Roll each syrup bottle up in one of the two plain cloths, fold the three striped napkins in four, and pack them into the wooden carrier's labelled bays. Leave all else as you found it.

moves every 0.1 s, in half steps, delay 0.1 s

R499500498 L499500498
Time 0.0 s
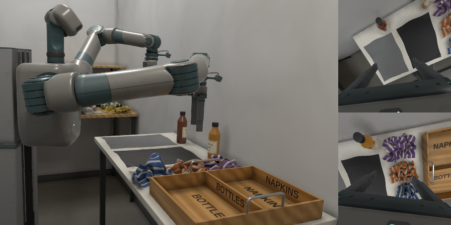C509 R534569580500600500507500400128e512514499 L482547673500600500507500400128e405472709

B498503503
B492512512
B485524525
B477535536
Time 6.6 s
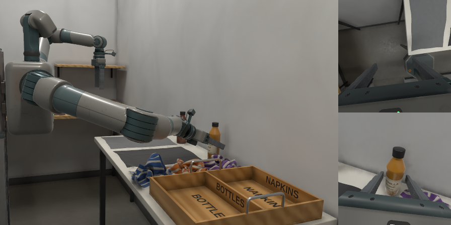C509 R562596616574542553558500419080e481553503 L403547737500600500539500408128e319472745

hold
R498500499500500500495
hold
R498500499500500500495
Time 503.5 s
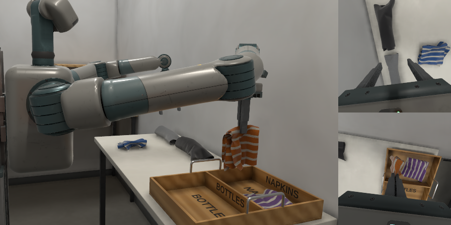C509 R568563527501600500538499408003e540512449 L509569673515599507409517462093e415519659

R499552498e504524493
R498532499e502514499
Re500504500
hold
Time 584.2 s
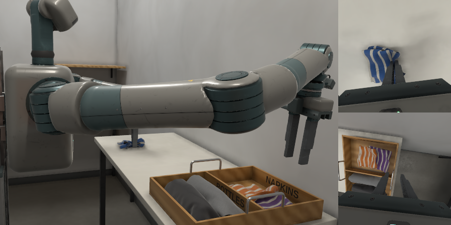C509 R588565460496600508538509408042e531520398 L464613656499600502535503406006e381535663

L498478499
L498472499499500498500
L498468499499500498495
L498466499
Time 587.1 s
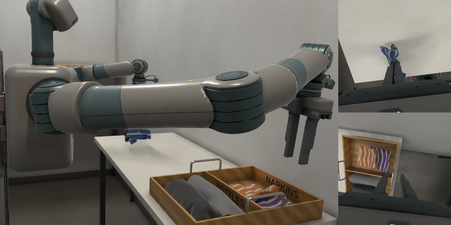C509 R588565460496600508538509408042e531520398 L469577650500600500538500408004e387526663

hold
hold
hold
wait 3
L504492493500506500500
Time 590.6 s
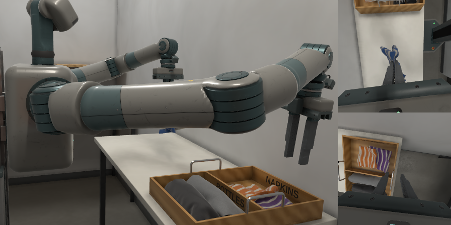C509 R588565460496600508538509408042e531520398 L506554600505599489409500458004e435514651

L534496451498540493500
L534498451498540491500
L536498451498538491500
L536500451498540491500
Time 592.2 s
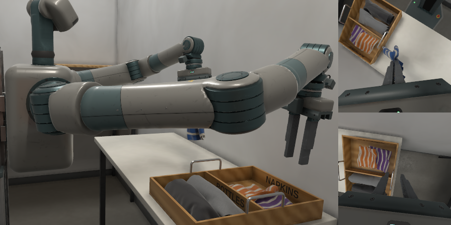C509 R588565460496600508538509408042e531520398 L533553567508598481412516545004e464516631

L544500441499538489500e542498451
L547500440499538489500
L549500439499540487500
L552502435499540487500
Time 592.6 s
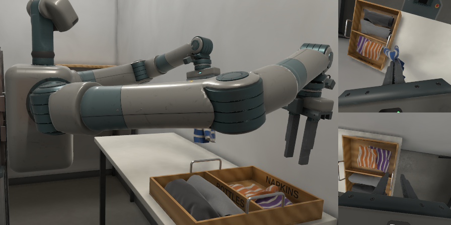C509 R588565460496600508538509408042e531520398 L541553557509597478426521564004e471516623

L555502434500540485500
L557502432497540487500
L558504430497538487500
L556504430499532489500
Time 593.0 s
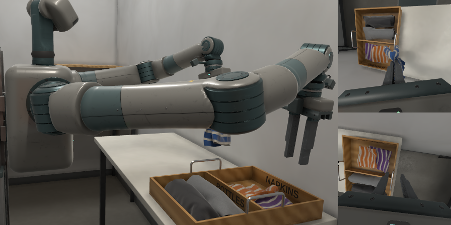C509 R588565460496600508538509408042e531520398 L551553546510596475445526579004e479517612

L552506429499526489500e538494425
L550506428500520492500
L549508426500514494500
L548512422498508493500
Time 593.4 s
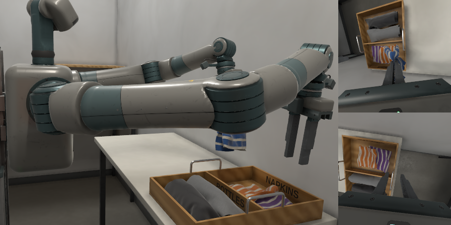C509 R588565460496600508538509408042e531520398 L561554533511596473459529586004e486517599

L548518420497506495500
L543524422
L539530430
L529536444499502496500
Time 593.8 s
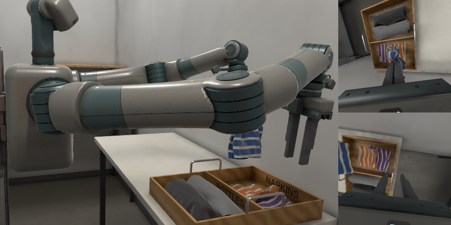C509 R588565459496600508538509408042e531520398 L570558519511595471462531587004e493518580

L519544458
L513554473
L508564479e508530484
L506564485500500500500
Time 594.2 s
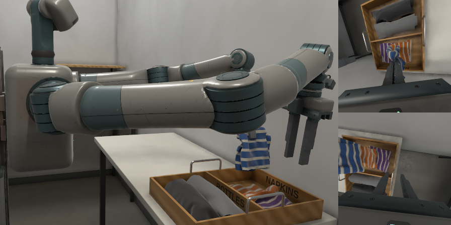C509 R588565460496600508538509408042e531520398 L573567512512595471464531588004e494522575

L503554490
L499536496
hold
hold
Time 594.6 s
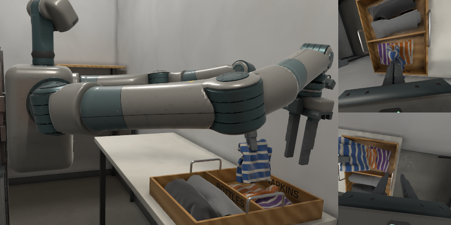C509 R588565459496600508538509408042e531520398 L574574511512595471463531588004e495526574

hold
hold
hold
hold
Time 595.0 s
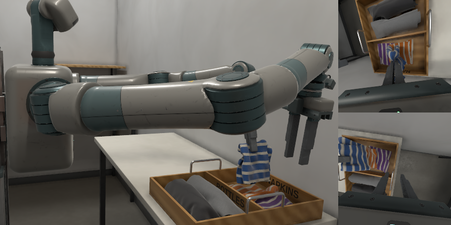C509 R588565459496600508538509408042e531520398 L574574511512595471463531588004e495526574

L497498503
hold
hold
L496500501
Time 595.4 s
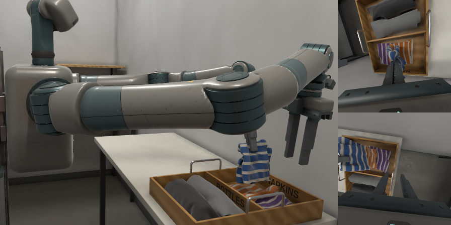C509 R588565459496600508538509408042e531520398 L574574511512595471463531588004e495526574

hold
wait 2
L499496496498500499500
L503492488496500499500
L506488479492500498500
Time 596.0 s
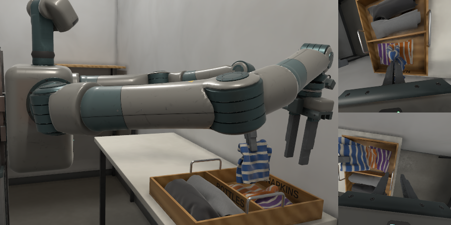C509 R588565459496600508538509408042e531520398 L574574511512595471463532587004e495526575

L508484471491500496500
L509486465489500495500
L510488463489502495500
L512490462489502495500
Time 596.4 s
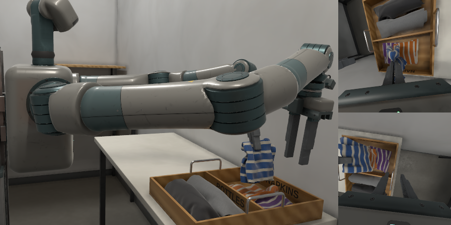C509 R588565459496600508538509408042e531520398 L576571506514593466464537586004e495526572

L512494462489500495500
L513498458489500495500
L516500457489500495500
L515502460491500496500
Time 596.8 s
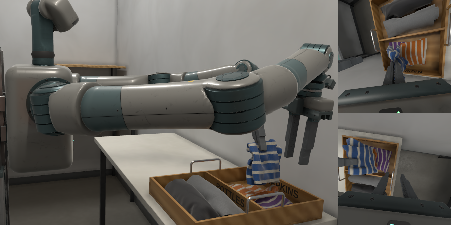C509 R588565459496600508538509408042e531520398 L579570498516590459465544583004e496527567

L511506466493500496500
L506514479
L503524490
L498530499
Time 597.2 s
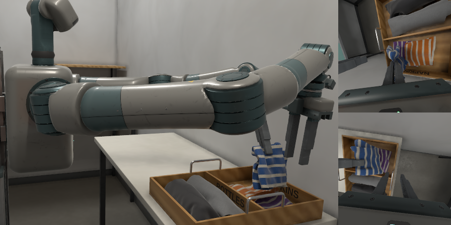C509 R588565459496600508538509408042e531520398 L581572493518588457466547582004e496529563

L497532505
L492530514e498516524
L488526524
L485520533
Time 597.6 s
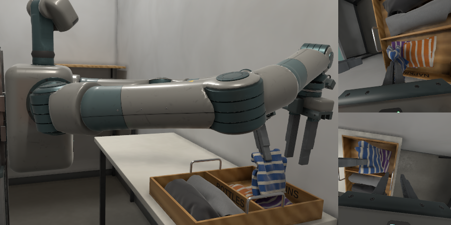C509 R588565459496600508538509408042e531519398 L580577495518588457466547582004e496532567

L482520537
L482520537
L483520533
L485522533
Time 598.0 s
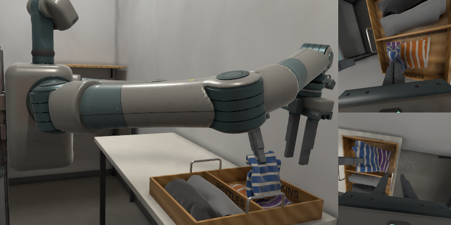C509 R588565459496600508538509408042e531519398 L578581501518588457466547581004e495536575

L486522531
L486524531
L486522531498500499500
L486522529
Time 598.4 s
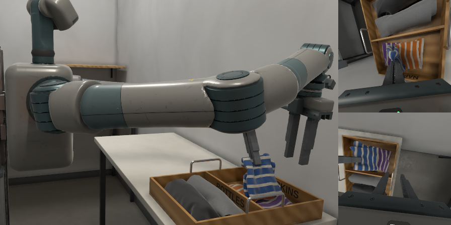C509 R588565459496600508538509408042e531519398 L576585506518588457466547581004e493539581

L485520525
L489516520498500499500
L492510514
L495506511
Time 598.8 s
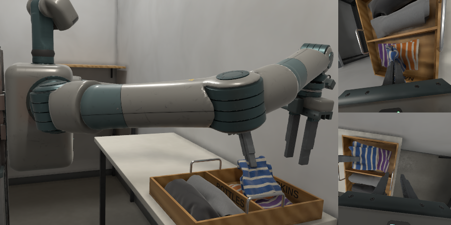C509 R588565459496600508538509408042e531519398 L574588510518588456466548581004e492542586

hold
hold
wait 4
L495504503
L495510505
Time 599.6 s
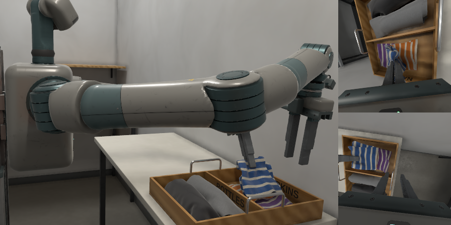C509 R588565459496600508538509408042e531519398 L574588510518588456466548581004e492542586

L494512507499500498500e496506514
L496512507e497506512
L496512507e497506510
L494512509
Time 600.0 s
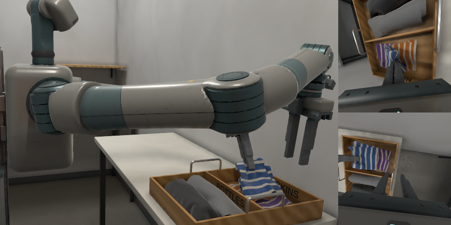C509 R588565459496600508538509408042e531520398 L574590511519587455466549581004e491544588

L494512509
L493512511
L494510509498502499500
L493510511
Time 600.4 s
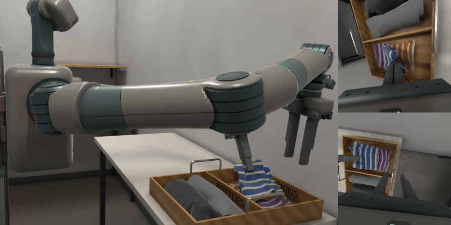C509 R588565459496600508538509408042e531520398 L573592513519587455466549581004e490545590

L495508511
L494508513
L493508513
L493508513499500498500
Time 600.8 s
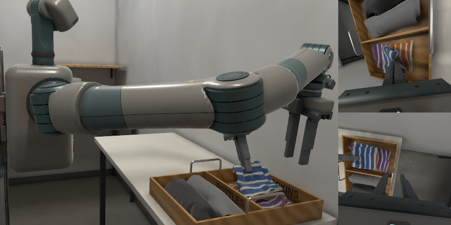C509 R588565459496600508538509408042e531520398 L572594514519587454467549580004e489546592

L493508513
L493508513
L493508511
L493508511
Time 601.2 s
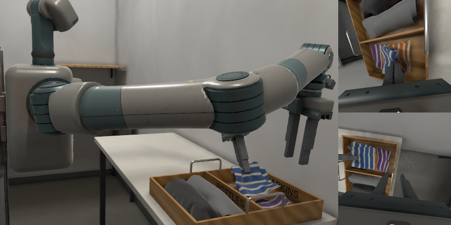C509 R588565459496600508538509408042e531520398 L571595516519587454467550580004e488548595

L493508513
L493508513
L493508513
L495508511
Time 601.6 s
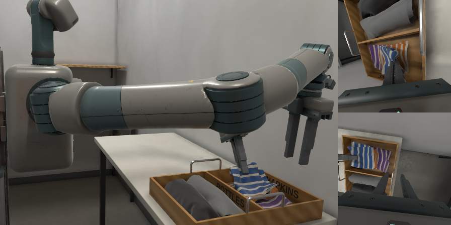C509 R588565459496600508538509408042e531520398 L571596518519587454467550580004e488549596

L495508511
L495508511
L493510513
L493510513
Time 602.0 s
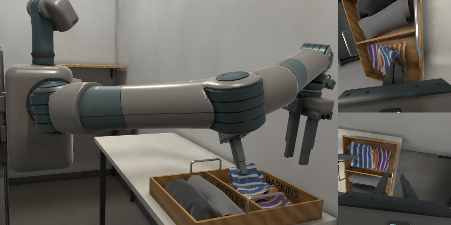C509 R588565459496600508538509408042e531520398 L570598520519587454467550580004e487550598

L493510511
L493510511
L493510511
L493510511
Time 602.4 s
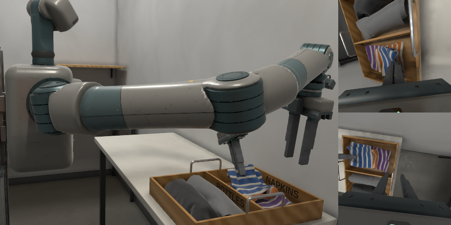C509 R588565459496600508538509408042e531520398 L569599522519587454467550580004e486551599

L495510511
L495510511
L495510511
L494510509
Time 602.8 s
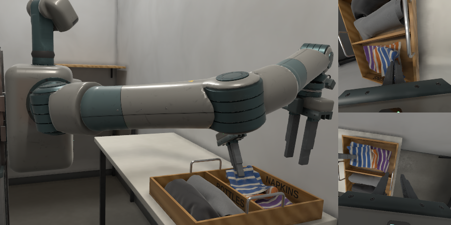C509 R588565459496600508538509408042e531520398 L569601523519587454467550580004e485552601

L494512509
L494512509
L494512509
L494512509
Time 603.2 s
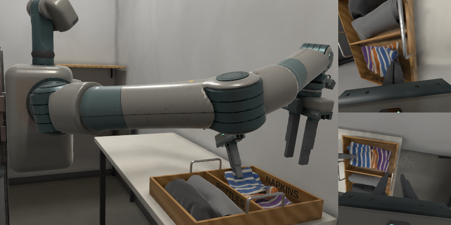C509 R588565459496600508538509408042e531520398 L568603525520587454467550580004e484554602

L496512509
L496512509
L496508507
hold
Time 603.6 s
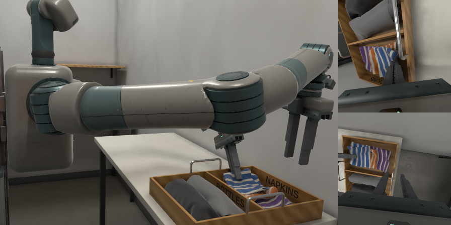C509 R588565459496600508538509408042e531520398 L567605526519587454467550580004e483555603

hold
hold
L499500498498500499510
L500498494498500499516
L500498492
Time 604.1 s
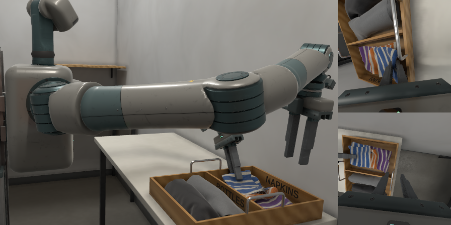C509 R588565459496600508538509408042e531520398 L567605526520586454467550580020e483555603

L503496490500500500509
L503496490
L503496490
hold
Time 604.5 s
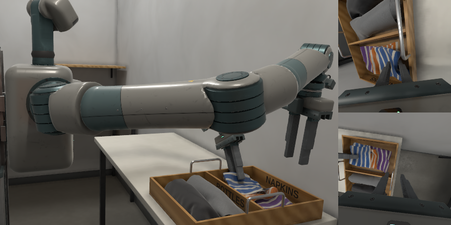C509 R588565459496600508538509408042e531520398 L568604524519586453467550580029e484555602

hold
hold
hold
L497494505e501488504
L493488511e499484510
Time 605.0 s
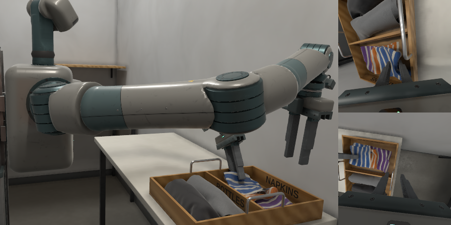C509 R588565459496600508538509408042e531520398 L568604524519586453467550580029e484554601

L492480516e496484515
L489476518e496488515
L490470522502498501500
L490468522
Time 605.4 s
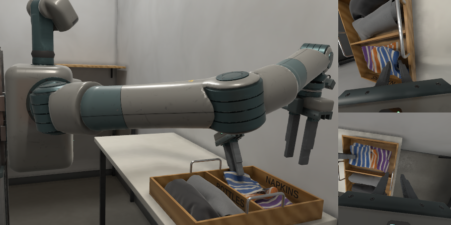C509 R588565459496600508538509408042e531520398 L567600527520587454467550580029e483551604

L490466522504500501500
L488468522503500503500
L488468522505500503500
L490468522507500504500
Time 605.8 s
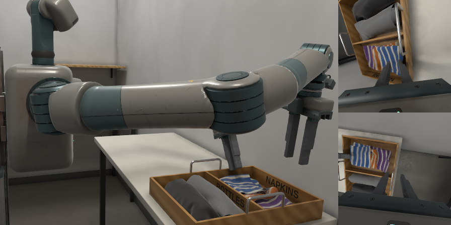C509 R588565459496600508538509408042e531520398 L566595530519588456466548581029e483549606

L491468520510500503500
L491470518510500503500
L492474516510500503500
L493480513507500504500
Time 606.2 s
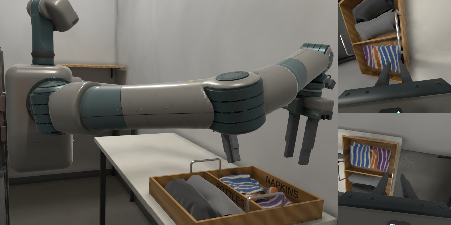C509 R588565459496600508538509408042e531520398 L564589534517590461465543583029e483543607

hold
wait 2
L498500501
hold
hold
